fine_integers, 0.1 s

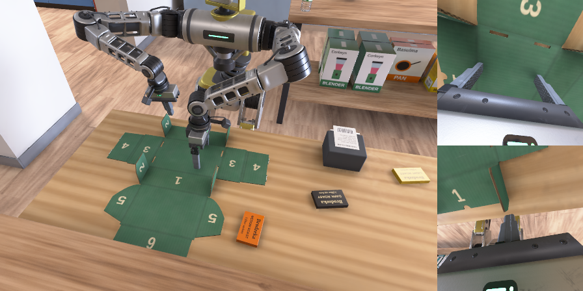R 277 -145 57, -18 12 -98, 7 -99 -13, 0. L 427 39 24, 0 0 -100, 100 9 0, 110. Base. Camera 1070 308 711, -69 -22 -68, -31 95 0
27747,-14486,5727,-30018,-1301,2675,0,42671,3902,2373,-21163,-23186,-6,11000,0,0,0

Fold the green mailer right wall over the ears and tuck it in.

28267,-14479,5725,-30016,-1174,2663,0,42803,3895,797,-21161,-23186,0,11000,-10,-2,-2
